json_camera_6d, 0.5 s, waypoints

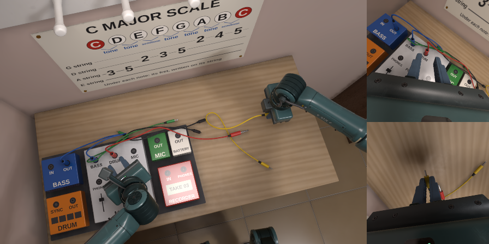R 277 -28 995, 1 28 96, 18 94 -28, 9. L -185 121 867, -44 -33 83, 77 -62 16, 28. Base. Camera 1039, -1 -27 -96
{"right": {"position": [0.277, -0.028, 0.995], "rotation": [0.984, -0.174, 0.041, 0.178, 0.943, -0.280], "gripper": 0.009}, "left": {"position": [-0.185, 0.121, 0.867], "rotation": [-0.460, -0.712, -0.530, 0.770, -0.617, 0.161], "gripper": 0.028}, "base": [0.000, 0.000, 0.000]}

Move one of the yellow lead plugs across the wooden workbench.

{"right": {"position": [0.285, -0.054, 1.060], "rotation": [0.938, -0.333, 0.093, 0.346, 0.902, -0.260], "gripper": 0.000}, "left": {"position": [-0.185, 0.121, 0.867], "rotation": [-0.460, -0.712, -0.530, 0.770, -0.617, 0.161], "gripper": 0.028}, "base": [0.000, 0.000, 0.000]}
